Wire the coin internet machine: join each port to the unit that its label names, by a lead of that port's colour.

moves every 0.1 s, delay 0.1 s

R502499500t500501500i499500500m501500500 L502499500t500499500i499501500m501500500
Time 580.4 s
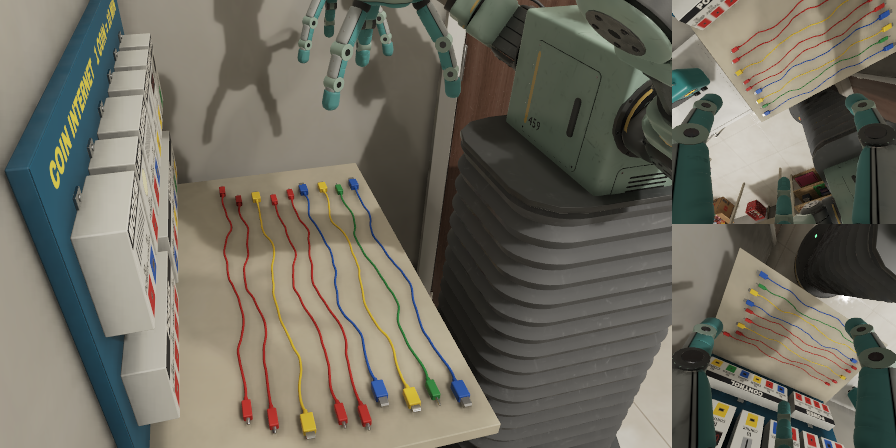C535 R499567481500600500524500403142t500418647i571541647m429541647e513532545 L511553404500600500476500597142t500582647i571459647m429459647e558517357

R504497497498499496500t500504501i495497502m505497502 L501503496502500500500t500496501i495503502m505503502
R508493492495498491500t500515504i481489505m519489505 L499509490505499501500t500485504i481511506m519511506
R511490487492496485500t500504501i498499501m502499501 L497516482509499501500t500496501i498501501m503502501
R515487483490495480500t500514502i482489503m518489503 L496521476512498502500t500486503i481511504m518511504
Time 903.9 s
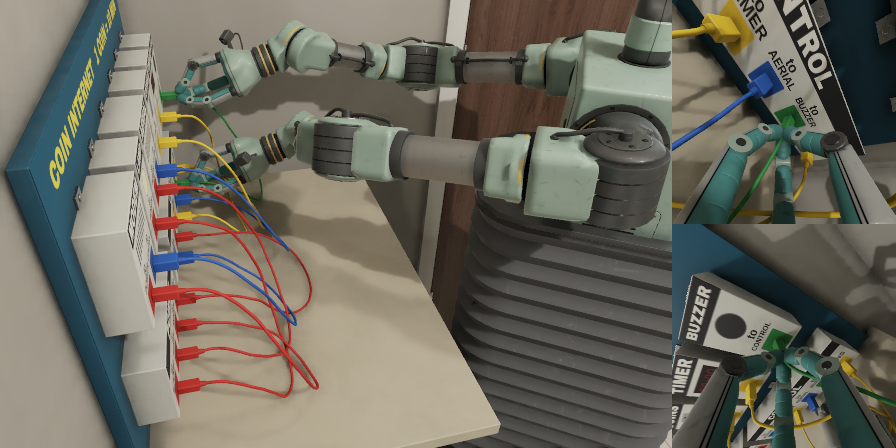C535 R425595496407530477529595507001t500491645i508503647m492504646e540596534 L427635482408532479469405493001t500507644i507495647m492494647e499591431

Rt500508496i483491490m515492491 L480499488t500492496i480513487m519512488
Ri482491490m516491491 Lt500491495i479513485m520513487
Rt500509495i481490488m517490489 Lt500490495i477514485
R490503495 L481499488i477515484m521514486
R495501497t500511495i479489487m519489488 L489499493t500489494i476515483m522515485
R500499499t500511494i479489486 L499498498i475515482m523515484
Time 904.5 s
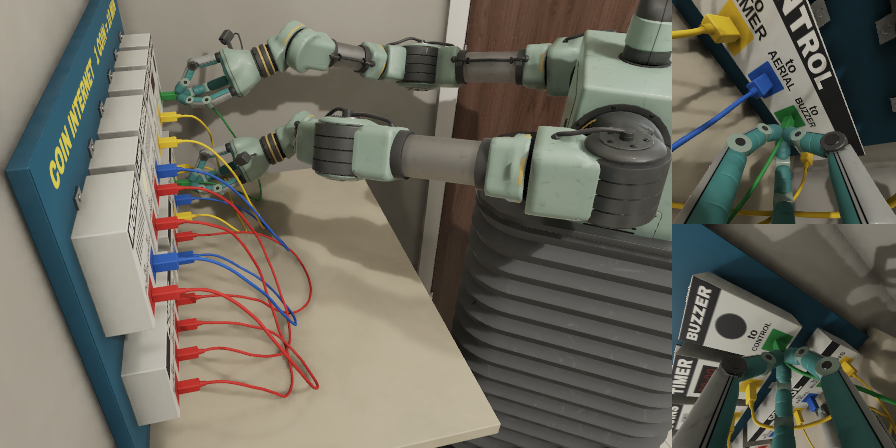C535 R424595496407530477529595507001t500492645i508503647m493504646e540596534 L427635482408532479469405493001t500506644i508495647m492494646e499591430

R502498500t500507496i484492490m514492491 L502498499t500493496i482512487m517511489
Rt500497499i497500496m502499497 L502498499t500503500i496503495m503504496
Rt500490501i507506499m493505500 Lt500511503i507497499m493497500
Rt500489502i509507500m491506501 Lt500512503i509495500m490495501
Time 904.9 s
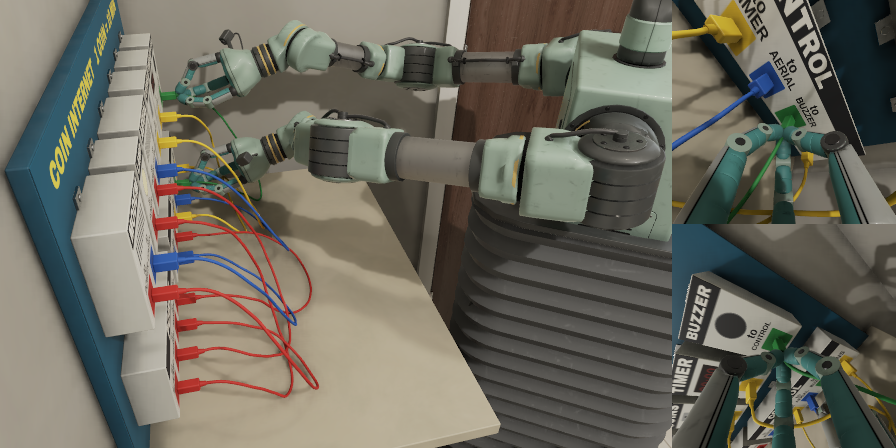C535 R425595496408531477530595507001t500491644i508503646m492504646e541597536 L428635482408531478470405493001t500508644i508496647m492495646e499591431

Rt500491502i510507501m490506502 Lt500511503i510494501m490495502
Rt500497501i505503501m495503501 Lt500505501i505497501m495498501
Lt500501500
Lt500499499
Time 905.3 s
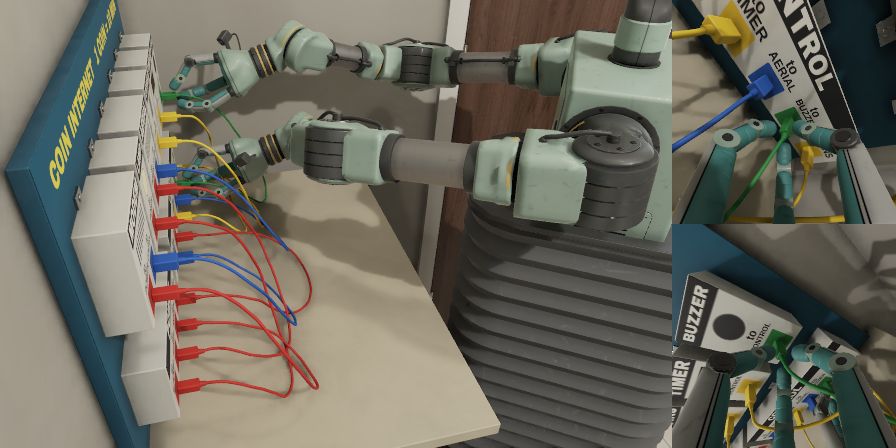C535 R424595496408531477530595507024t500480646i517510646m483510647e541596536 L427635481408531478470405493024t500520647i517490647m483490647e499591431

R503499499 L502499499m501500500
R503499499m501499500 L503499499t500499500
R505499500 L505499500
R508498501 L508498501
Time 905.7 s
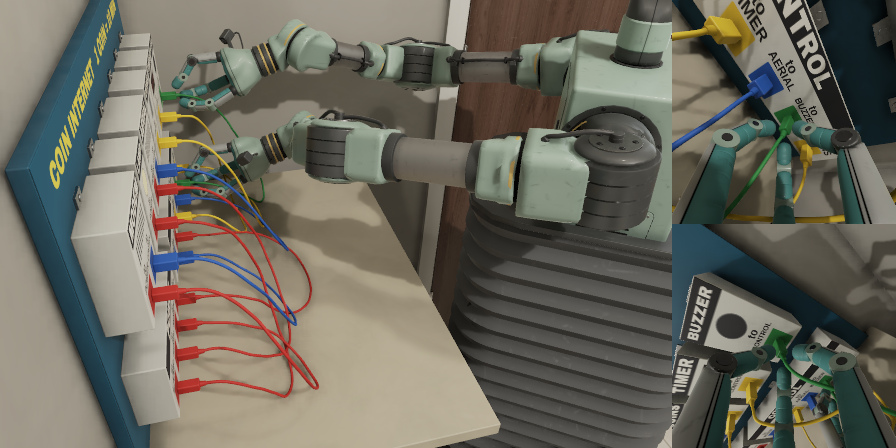C535 R425595496408531477530595507023t500480646i517510646m483510647e541597537 L428635482408531478470405493023t500519646i517490647m483490647e499591431

R511497501 L511496501
R514495502t500498500i502501500m497502500 L514495502t500503500i502499500m498499500
R515493502501500496500 L518492503501500496500
R517489503502499491500t500497500i503501500m497502500 L521489503502500492500m497499500
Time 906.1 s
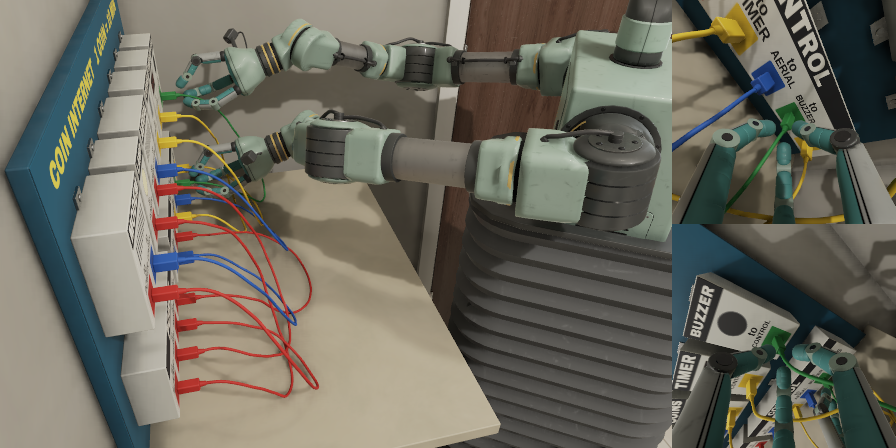C535 R427595497408531477530595507024t500480646i517510646m483510647e543597539 L430634482408531478470405493023t500520647i517490647m483490647e499591431

R519485504504498485500t500496500i503502500m497502500 L528485505503499486500t500503500i503498500m496498500
R523482505505497480500i503502500m497502500 L535482506504499481500
R529481505506498477500t500496500i504502500m496502500 L544480509505499478500t500505500i505497500m495497500e498474500
R535482505507499476500t500497500 L551481511506500476500t500502500i502499500m498499500
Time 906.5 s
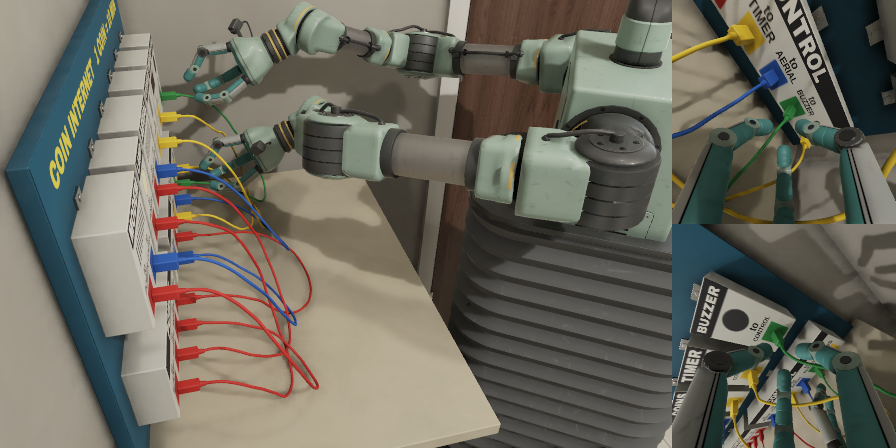C535 R432592498412542477540591510032t500476647i521512646m480512647e544590542 L437631484412541478460409490031t500524647i520488647m480488647e498587429

R542485501506503476500t500495500i504503500m495503500 L558484511506500478500t500505500i505497500m495497500
R547487496505508477500t500497500i503502500m497502500 L564488510505500480500t500503500i502499500m498499500
R549491489504514482500t500495500i505503500m495503500 L566492506504499485500t500506500i506497500m494497500
R548495484503518488500t500496500 L565494503m495497500
